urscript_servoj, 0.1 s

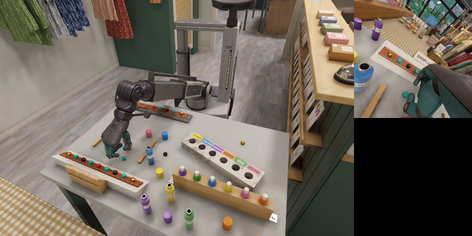R joints 5 118 280 -6 -81 9, 831 -76 32, 0 0 -100, 96 -26 0, 7, tips 17 29 104, 18 67 105, 6 36 87, -9 31 78, -18 32 70. Torso joints 240. Base. Camera 1221 309 581, -73 -29 -62, -34 94 -5
servoj([0.0934, 2.0526, 0.280, -0.1020, -1.4175, 0.1585])
rq_move(235)
set_thumb([0.017, 0.029, 0.104])
set_index([0.018, 0.067, 0.105])
set_middle([0.006, 0.036, 0.087])
set_ring([-0.009, 0.031, 0.078])
set_little([-0.018, 0.032, 0.070])
set_torso([0.240])
set_base([0.000, 0.000, 0.0000])

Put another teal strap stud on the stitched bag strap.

servoj([0.0935, 2.0464, 0.277, -0.1023, -1.4093, 0.1591])
set_middle([0.006, 0.037, 0.087])
set_ring([-0.009, 0.031, 0.077])
